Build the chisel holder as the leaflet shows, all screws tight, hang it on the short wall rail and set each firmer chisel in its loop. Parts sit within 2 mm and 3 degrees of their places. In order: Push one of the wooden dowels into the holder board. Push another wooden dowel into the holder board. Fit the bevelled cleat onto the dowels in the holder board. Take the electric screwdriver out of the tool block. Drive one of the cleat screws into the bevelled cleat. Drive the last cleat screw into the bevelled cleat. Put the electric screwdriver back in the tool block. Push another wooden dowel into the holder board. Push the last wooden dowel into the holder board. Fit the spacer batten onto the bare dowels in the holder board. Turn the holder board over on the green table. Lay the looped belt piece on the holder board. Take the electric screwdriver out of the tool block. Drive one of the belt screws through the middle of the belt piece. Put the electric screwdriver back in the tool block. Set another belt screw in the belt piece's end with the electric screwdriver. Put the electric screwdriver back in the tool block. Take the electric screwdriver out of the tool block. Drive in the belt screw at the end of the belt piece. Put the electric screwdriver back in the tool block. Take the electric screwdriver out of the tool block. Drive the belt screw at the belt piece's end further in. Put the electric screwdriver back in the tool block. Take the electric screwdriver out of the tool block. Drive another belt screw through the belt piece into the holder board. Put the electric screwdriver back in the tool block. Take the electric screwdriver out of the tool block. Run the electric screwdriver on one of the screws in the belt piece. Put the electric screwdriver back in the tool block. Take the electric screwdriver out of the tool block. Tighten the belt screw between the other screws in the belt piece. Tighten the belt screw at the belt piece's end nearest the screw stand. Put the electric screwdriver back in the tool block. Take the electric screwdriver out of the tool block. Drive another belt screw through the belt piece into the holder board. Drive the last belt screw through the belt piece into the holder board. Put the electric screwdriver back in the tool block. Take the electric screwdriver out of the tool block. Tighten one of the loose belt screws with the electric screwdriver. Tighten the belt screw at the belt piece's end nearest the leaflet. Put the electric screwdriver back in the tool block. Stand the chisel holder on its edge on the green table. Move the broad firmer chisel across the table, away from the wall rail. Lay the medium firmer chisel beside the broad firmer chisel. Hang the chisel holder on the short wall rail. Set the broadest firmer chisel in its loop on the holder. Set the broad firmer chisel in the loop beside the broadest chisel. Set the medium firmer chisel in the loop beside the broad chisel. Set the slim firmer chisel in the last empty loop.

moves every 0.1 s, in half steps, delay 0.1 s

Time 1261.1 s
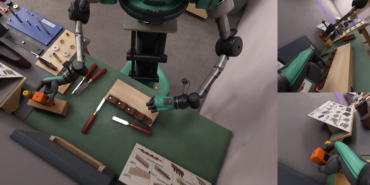C570 R402680305470511405405501530041t515518624i524574625m506574625r490543556l478542550e430674425 L526700306450586499586550501000t521456581i518452625m506456574r490460566l478461560e621664370

Rt500495500i500506500m500505500r500499501l500499501
Rt500490500i500510500m500510500r500499502l501497503
Rt500490500i500511500m500511500r500498506l500499504
Ri500508500m500508500r500499504l501498504
Rl501499505
Rr500500502
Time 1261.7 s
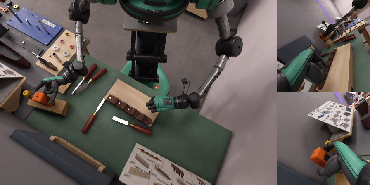C570 R402680305470511405405501530064t515507624i524586625m506586625r490541561l478540555e430674425 L526700306450586499586550501000t521456581i518452625m506456574r490460566l478461560e621664370

Rl500501503
Rr500500502l500500502
Rr500500502
Rr500500502
Rr500500502
R501500504
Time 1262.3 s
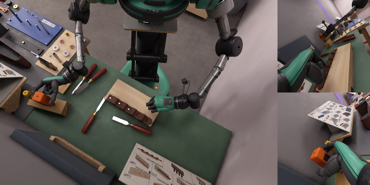C570 R402680305470511405405501530067t515506624i524587625m506587625r490541565l478539559e430674425 L526700306450586499586550501000t521456581i518452625m506456574r490460566l478461560e621664370

R506496520e516506520
R512490538e532512540
R519476552e545514554
R518462555e549512556
R512468538e535506537
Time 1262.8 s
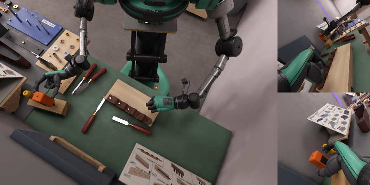C570 R405677313470512405405501530067t515506624i524587625m506587625r490541566l478539559e436676432 L526700306450586499586550501000t521456581i518452625m506456574r490460566l478461560e621664370

hold
hold
hold
hold
hold
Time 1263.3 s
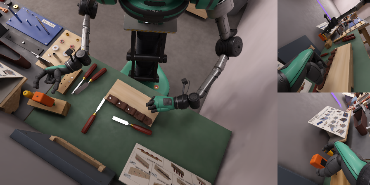C570 R406674316470512405405501530067t515506624i524587625m506587625r490541566l478539559e440677437 L526700306450586499586550501000t521456581i518452625m506456574r490460566l478461560e621664370

R509480531506500501500e525500526
R514464555515502506500e530494548
R512462546524502510500
R506472518532502512500
R502478500536502512500
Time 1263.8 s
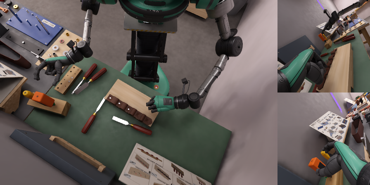C570 R408668324469522408405493531067t515506624i524587625m506587625r490541566l478539559e444676443 L527700306449586499586551501000t521456581i518452625m506456574r490460566l478461560e621664370

R499480496538504513500e469496472
R501480496538504515500e466496468
R502480499538502515500e469498466
R504480499536502512500e472498463
R505478497536502512500
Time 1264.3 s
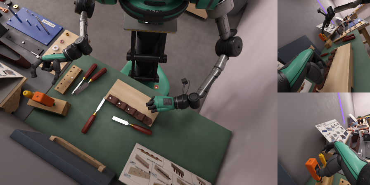C570 R408664324462548421408471527067t515506624i524587625m506587625r490541566l478539559e436675436 L526700306450586499586550501000t521456581i518452625m506456574r490460566l478461560e621664370

R503480497536502512500
R503482497538504513500
R502482499538504513500
R502480499536502512500e470488452
R502482499536502512500e470484454
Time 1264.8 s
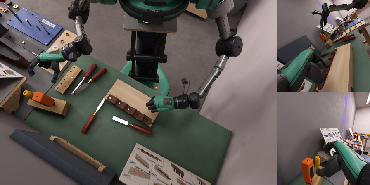C570 R409660324454566441413454517067t515506624i524587625m506587625r490541566l478539559e430674425 L526700306450586499586550501000t521456581i518452625m506456574r490460566l478461560e621664370

R503482497538502513500e488496452
R503482497538502513500e513510454
R503484497536500512500e526520457
R503484497536498512500e529522464
R503484495537492511500e530520468
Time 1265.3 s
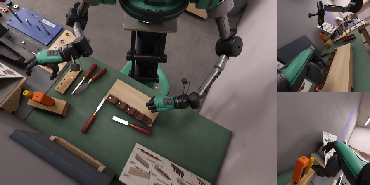C570 R409656325445576466419441500067t515506624i524587625m506587625r490541566l478539559e429674413 L526700306450586499586550501000t521456581i518452625m506456574r490460566l478461560e621664370

R503486495535486508500e532518479
R503488497532480505500e531518491
R501490496526474502500e514508503
R501492494521468497500
R499496494516466493500
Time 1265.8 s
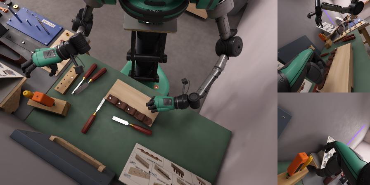C570 R410653324446581479425442469067t515506624i524587625m506587625r490541566l478539559e436678408 L527700306450586499586550501000t521456581i518452625m506456574r490460566l478461560e621664370

R499496494512464491500
R499496494510464490500
R502496492511464488500
R500498492511464488500
R500498492509464488500
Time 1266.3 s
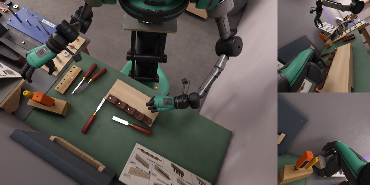C570 R410653321461588474435454440067t515506624i524587625m506587625r490541566l478539559e434677412 L526700306450586499586550501000t521456581i518452625m506456574r490460566l478461560e621664370

R497498493509464488500
R497498493509464488500
R498498491509464488500e475484502
R500500492511464488500e469480503
R500500492511466488500e474482496
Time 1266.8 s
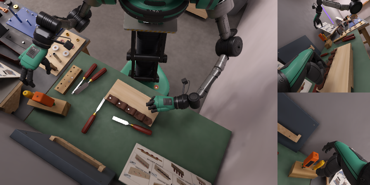C570 R411653319480594473454466418067t515506624i524587625m506587625r490541566l478539559e430675413 L526700306450586499586550501000t521456581i518452625m506456574r490460566l478461560e621664370

R499498494509468488500
R499498496506478491500
hold
hold
hold
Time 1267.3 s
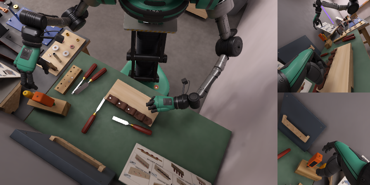C570 R411653318492597476469474409067t515506624i524587625m506587625r490541566l478539559e426672412 L526700306450586499586550501000t521456581i518452625m506456574r490460566l478461560e621664370

hold
hold
R500502500
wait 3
Ri500501500
Rt500496501i499506501m500503501r500500503l501500501
Rt500490500i498508501m499510501r499501525l501498514
Rt500485499i498514499m498515500r497526551l499510538
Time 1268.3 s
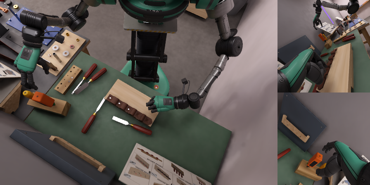C570 R411653318492597476468474409069t515505625i524590626m506588626r490541566l479539560e426672412 L526700306450586499586550501000t521456581i518452625m506456574r490460566l478461560e621664370

Rt500487498i498512498m498515499r497555550l494541546
Rr499556527l490562527
Rr500535505l493550504
Rr500519498l500524494
Rr500510498l501510495
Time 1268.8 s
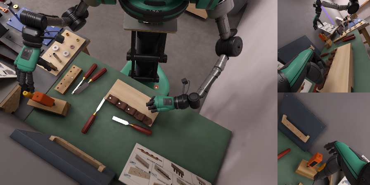C570 R411653318492597476468474409096t515489623i521605624m504606625r488597623l470595607e426672412 L526700306450586499586550501000t521456581i518452625m506456574r490460566l478461560e621664370

Rl501505497
R498498500500494500500t500510501i500491501m500495500r500495500l500495503
R498498500503478503500i500486501m500489500r500489500
R498500500505466503500t500508501i500493501m500488500r500488500
R498500500505462503500t500506500i500495500m500495500r500496500l500499501
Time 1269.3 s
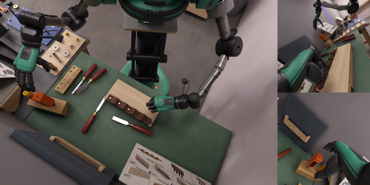C570 R411653318492597476475475407087t515496624i521596625m504601625r487600622l472598606e425671412 L526700306450586499586550501000t521456581i518452625m506456574r490460566l478461560e621664370

R498500500505462503500m500495500r500496500l500499501
R500498500505460503500t500508501i500496500m500499500l501496502
R500498500506460501500t500501500i500499500m500499500r500499500l500499501
R499500498506462501500i500501500m500499500r500499500l500498501
R497502497507462504500i500501500
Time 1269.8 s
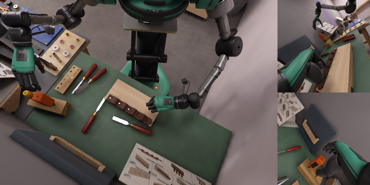C570 R411653318498598479510480403072t515504625i521590626m504593625r488593622l472594607e421667411 L526700306450586499586550501000t521456581i518452625m506456574r490460566l478461560e621664370

R497504495507462504500
R496504493506462501500
R494506492506462501500
R492506490505462503500
R493508488505462503500
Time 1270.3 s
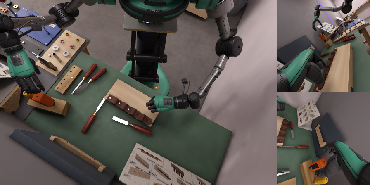C570 R410654317501599485543486411074t515502624i521591626m504592625r488592622l472593608e415661406 L526700306450586499586550501000t521456581i518452625m506456574r490460566l478461560e621664370

R493510486505462503500
R491512486505462503500
R490514483505462503500
R488516481508462502500
R488516481507462504500
